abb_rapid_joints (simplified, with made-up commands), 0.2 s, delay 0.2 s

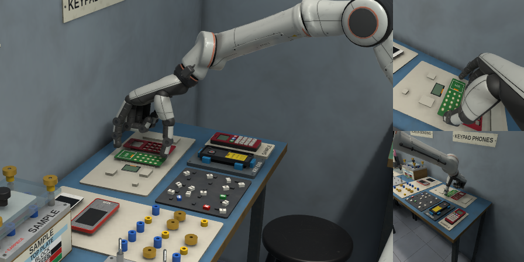R joints 9 36 80 31 43 -51, 803 13 45, -2 29 -96, 99 14 2, 70, tips 21 4 177, 22 128 178, 9 61 105, -14 57 94, -31 56 85. Torso joints 425. Base. Camera 42 1292 705, 40 -83 -38, -89 -45 5
MoveAbsJ [9.2,35.7,80.1,31.0,43.0,-51.4], v10, fine, tool0;
g_MoveTo 69.5;
Set_thumb [21.3,4.0,176.7];
Set_index [21.6,128.2,177.5];
Set_middle [9.0,61.5,105.3];
Set_ring [-14.0,57.2,93.6];
Set_little [-30.5,55.7,84.7];
Set_torso [425.0];
Set_base [0.0,0.0,0.0];

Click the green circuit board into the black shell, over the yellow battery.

MoveAbsJ [8.9,35.9,80.6,30.9,41.7,-50.6], v30, fine, tool0;
g_MoveTo 69.3;
Set_thumb [21.5,4.1,176.7];
Set_index [21.6,128.4,177.5];
Set_middle [9.0,61.5,105.0];
Set_ring [-14.1,57.4,93.6];
Set_little [-30.1,55.5,84.3];
Set_base [0.1,-0.1,0.0];
